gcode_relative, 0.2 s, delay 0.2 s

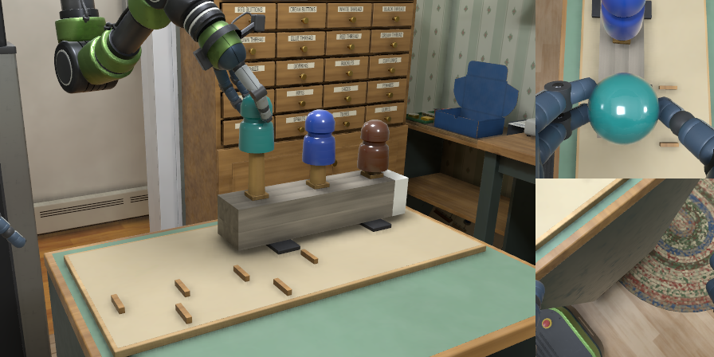R 516 -7 83, 39 43 -81, 80 -60 7, 126, tips 0 -75 146, 12 74 147, -12 74 147. L 495 412 244, 2 51 -86, 100 -6 -1, 45, tips 0 31 145, 12 -30 146, -12 -32 147. Base. Camera 1310 -27 433, -83 47 -32, 49 87 2

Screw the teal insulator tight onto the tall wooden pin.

T2 G91 G1 X-1.1 Y-0.2 Z1.1 A0.0 B-0.4 C-19.5 S28.7
T2 M100 (thumb) 0.0 5.0 1.3
T2 M100 (index) 0.0 -4.4 0.8
T2 M100 (middle) 0.0 -4.4 0.9
